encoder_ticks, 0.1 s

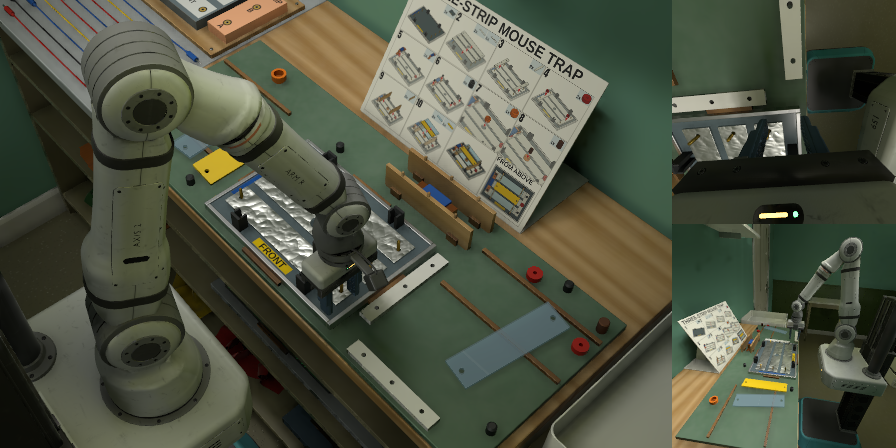R joints 17 6 143 1 31 71, 350 -85 79, 0 1 -100, -100 -3 0, 44. Torso joints 486. Base. Camera -121 -663 1181, 39 49 -78, 77 -63 -1
2237,2117,3676,2056,2398,2858,44,486,0,0,2048

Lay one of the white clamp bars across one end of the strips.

2344,2144,3651,2044,2395,2761,44,486,0,0,2048
